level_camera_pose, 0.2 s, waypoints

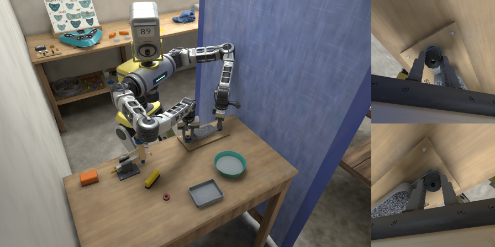R 17 933 1015, 0 100 0, -99 0 -11, 28. L 194 933 1115, 0 100 0, -22 0 -97, 29. Base. Camera 1801, 0 64 77, 100 -1 0
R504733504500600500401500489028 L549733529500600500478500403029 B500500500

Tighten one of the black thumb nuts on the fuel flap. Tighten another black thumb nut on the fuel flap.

R504733503500600500400500507043 L549733529500600500461500408041
